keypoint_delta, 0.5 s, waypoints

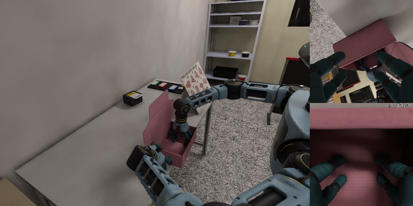R 114 664 764, 0 100 0, 89 0 -46, 45, tips 19 -33 130, 19 29 130, -19 33 131, -19 -32 130. L 1 566 553, 32 66 68, -65 -37 66, 49, tips 19 32 131, 19 -32 131, -19 -32 131, -19 32 131. Base. Camera 1501, -2 48 88, 100 5 0

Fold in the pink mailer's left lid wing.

R500512499496499503504499499t500500501i500504501m500499501r500499500 L503546475421432528477386601t500501500i500499500m500499500r500501500 B500500500
